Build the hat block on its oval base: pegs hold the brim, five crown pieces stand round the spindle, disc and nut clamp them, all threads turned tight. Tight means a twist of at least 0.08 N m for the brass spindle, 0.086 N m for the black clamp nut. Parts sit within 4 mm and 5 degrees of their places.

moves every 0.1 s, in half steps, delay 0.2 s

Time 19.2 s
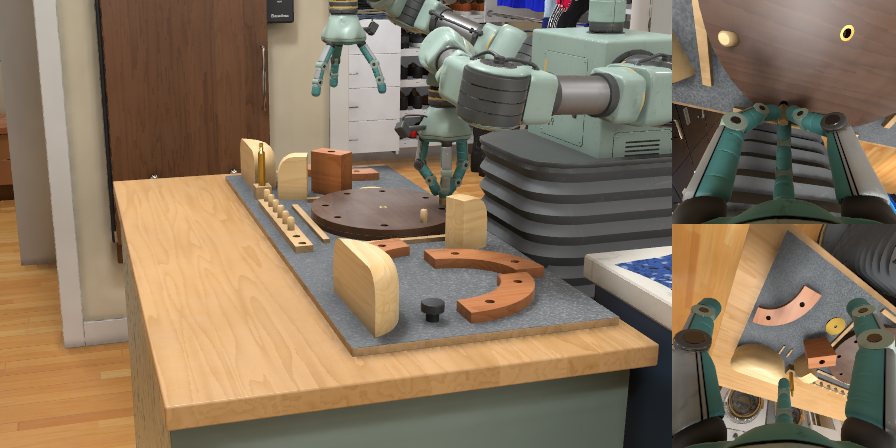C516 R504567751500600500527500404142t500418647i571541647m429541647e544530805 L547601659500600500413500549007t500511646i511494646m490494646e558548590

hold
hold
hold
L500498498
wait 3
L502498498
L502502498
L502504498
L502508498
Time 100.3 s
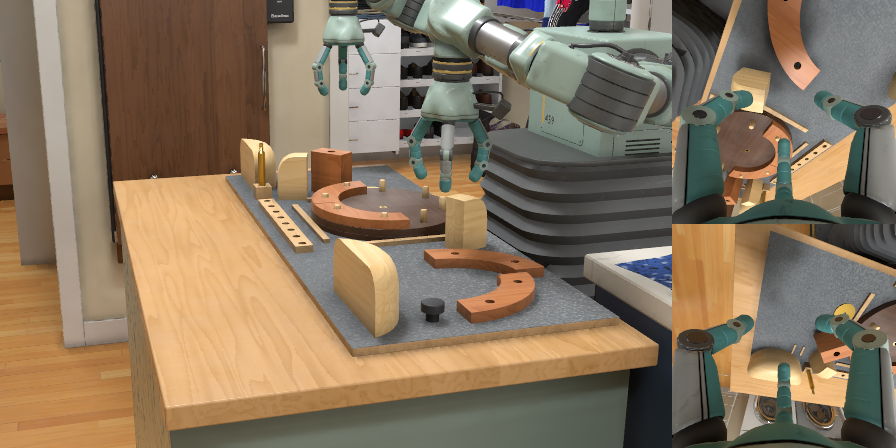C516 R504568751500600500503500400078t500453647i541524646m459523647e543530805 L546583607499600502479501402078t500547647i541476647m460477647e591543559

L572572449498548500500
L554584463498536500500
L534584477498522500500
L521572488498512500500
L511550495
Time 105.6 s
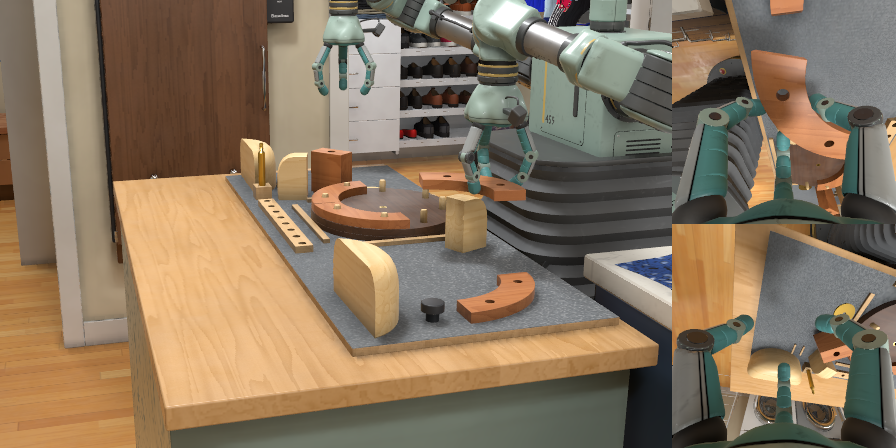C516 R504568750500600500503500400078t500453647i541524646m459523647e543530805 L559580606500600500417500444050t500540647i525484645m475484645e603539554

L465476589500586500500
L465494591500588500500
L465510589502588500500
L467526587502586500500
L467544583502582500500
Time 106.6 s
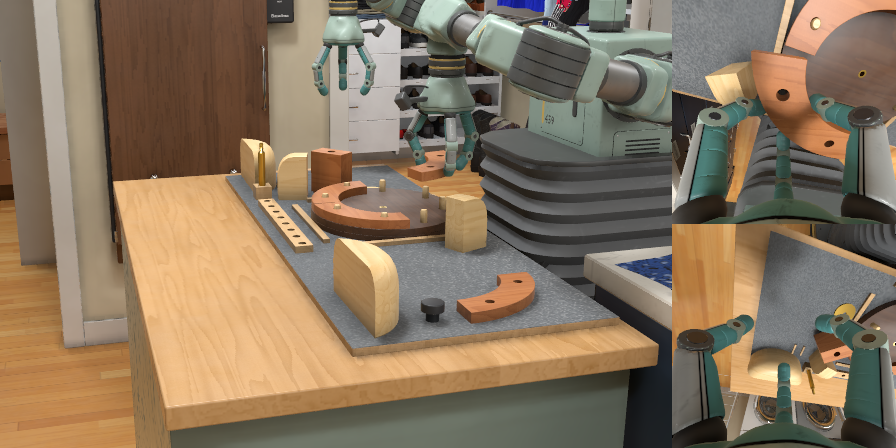C516 R504568751500600500503500400078t500453647i541524646m459523647e543530805 L545586638500600500412500548050t500540647i525484645m475484645e574535573

L501550506
L502526500502502500500
hold
L502500498
hold
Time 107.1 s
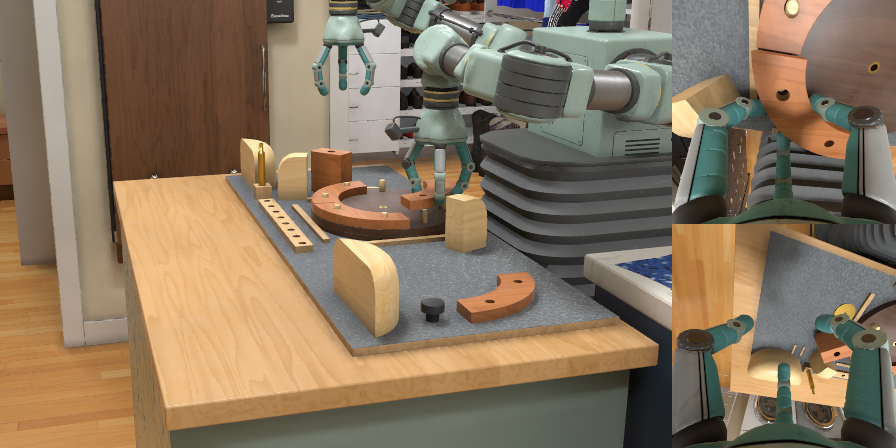C516 R504568751500600500503500400078t500453647i541524646m459523647e543530805 L544599641500600500419500558050t500540647i525484645m475484645e569543576

hold
hold
hold
hold
L504498496t500480494i500512498
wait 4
L502500498500500502500
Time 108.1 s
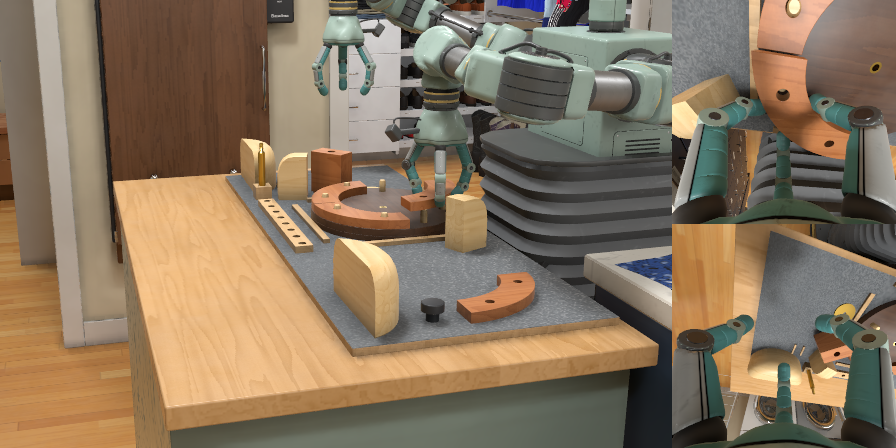C516 R504568751500600500503500400078t500453647i541524646m459523647e543530805 L544599641500600500418500558050t500540647i525484645m475484645e570544576

L506502499502502504500
L506506497
L506508499
L504510498
L504508498
L504508498
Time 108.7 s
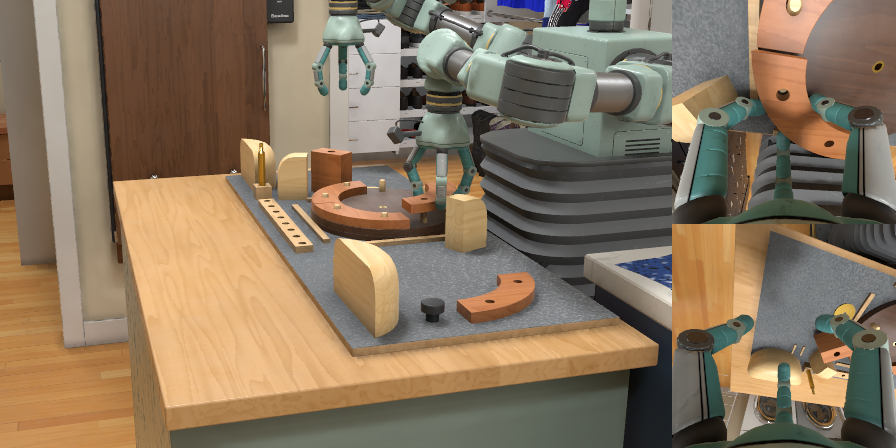C516 R504568751500600500503500400078t500453647i541524646m459523647e543530805 L545600641499600501419498559050t500540647i525484645m475484645e570545575

L504508498
L504510498
L502510498
L502510498
L500510498
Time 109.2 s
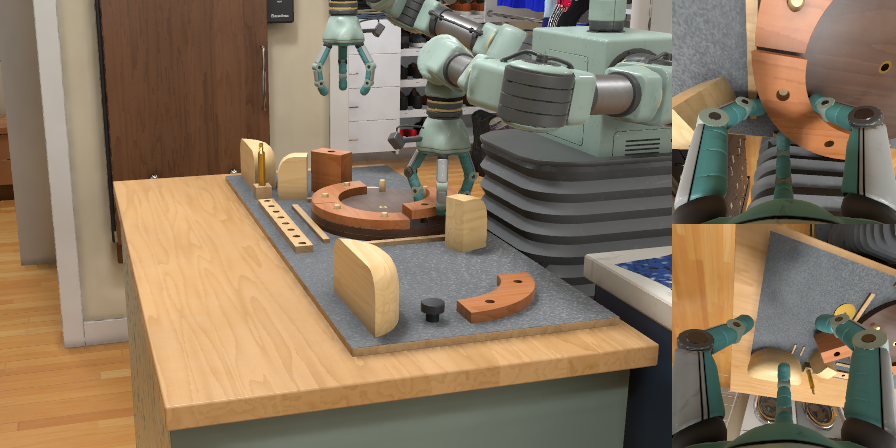C516 R504568751500600500503500400078t500453647i541524646m459523647e543530805 L545603641499600501419498559050t500540647i525484645m475484645e570547575

L502510498
L502508500
L502508500
L502506500
L502506498
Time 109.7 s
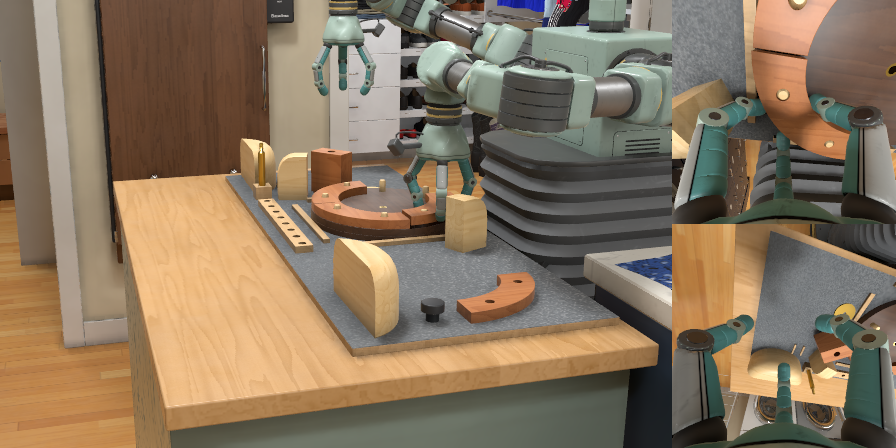C516 R504568751500600500503500400078t500453647i541524646m459523647e543530805 L545605641499600501419499559050t500540647i525484645m475484645e570548574

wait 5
Lt500489497i499504499m502505499
Lt500499500i499500500m501500500
Lt500501500i501499500m499499500
Lt500503500i503499500m497499500
Lt500503500i504499500m496499500
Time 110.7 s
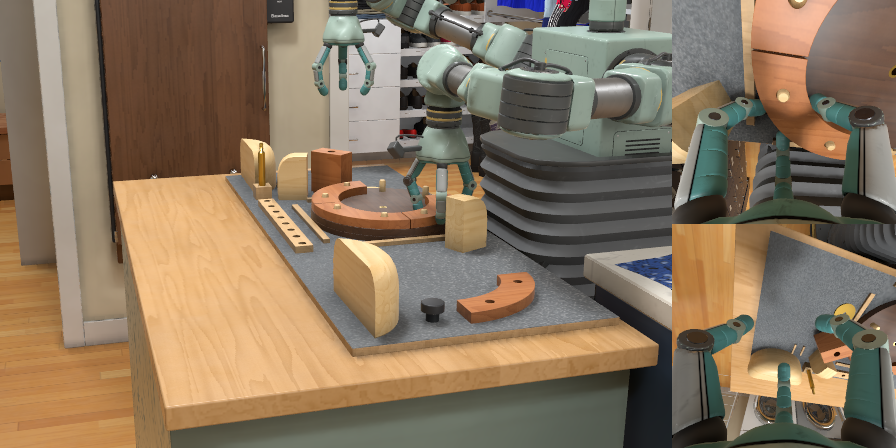C516 R504568751500600500503500400078t500453647i541524646m459523647e543530805 L545606641499600501419498559052t500542647i525483645m475483645e570549574

Lt500507500i511495501m488495501
Lt500505500i511495501
Lt500500499m491496501
hold
Lt500498500i502499500
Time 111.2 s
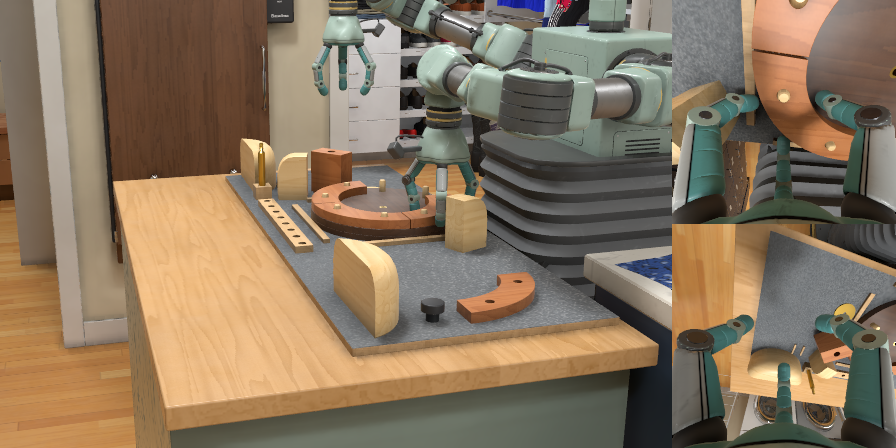C516 R504568751500600500503500400078t500453647i541524646m459523647e543530805 L545606641499600501419498559072t500548647i536479646m464479646e570549574

L502488500
L502470500
L503444494t500501500i503499500m498499500
L506420484
L509410467
L514414443500498500500
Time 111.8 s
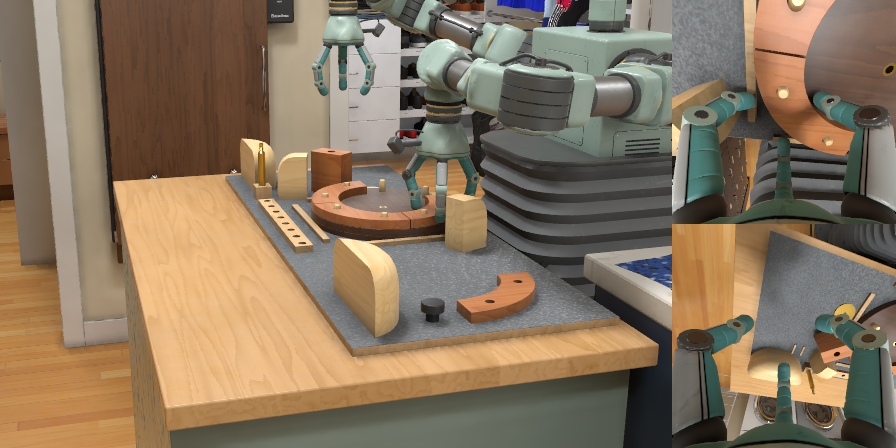C516 R504568751500600500503500400078t500453647i541524646m459523647e543530805 L545601640499600501419498559076t500546647i539477646m461477647e571544574

L519430413
L524448382
L531468356500498498500
L534486341
L535502335498496498500
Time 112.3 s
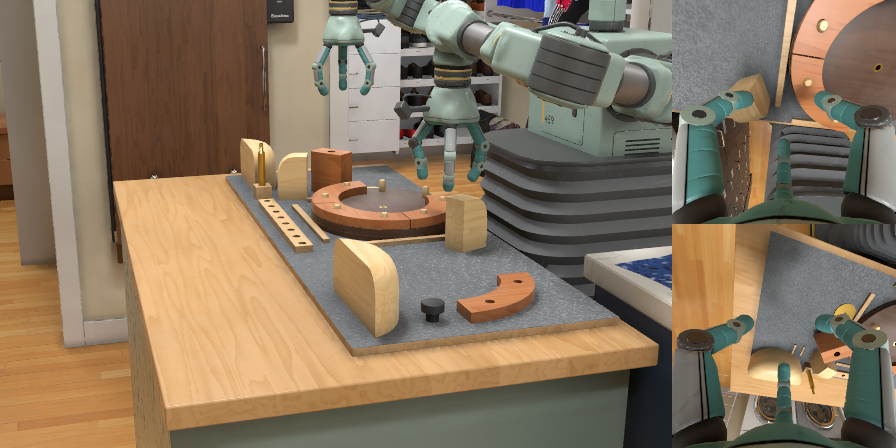C516 R504568751500600500503500400078t500453647i541524646m459523647e543530805 L547587628498600501419498558077t500547647i541477646m460477647e582536566

L535516335
L535526337
L532536338498498500500
L532542340
L532550344498498500500
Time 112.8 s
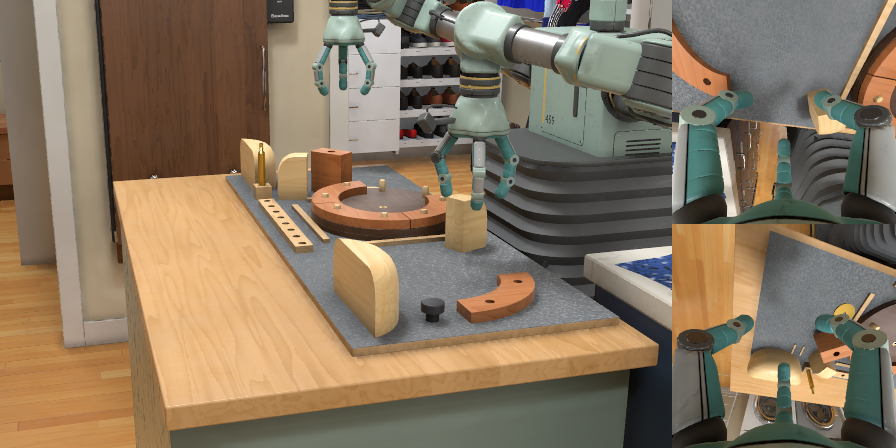C516 R504568750500600500503500400078t500453647i541524646m459523647e543530805 L554588592499600501417499556078t500547647i541477646m460477647e614540551

L531552354498498500500
L527554370
L523550396498498500500
L518546425
R502498502 L511534455498498500500
